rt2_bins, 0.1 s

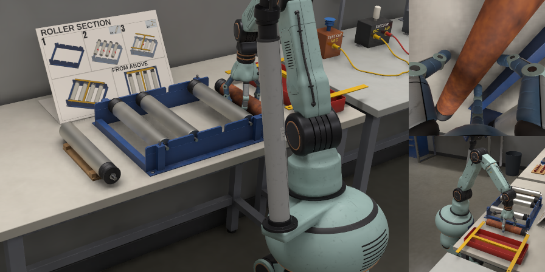R 364 -166 23, -1 0 -100, 18 98 0, 82, tips 0 -56 147, 38 25 146, -38 25 147. Base. Camera -911 1292 953, 62 -62 -48, -69 -72 4

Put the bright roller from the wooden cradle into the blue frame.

0 128 128 128 128 128 128 94 128 130 127 127 128 127 128 128 128 128 128 128
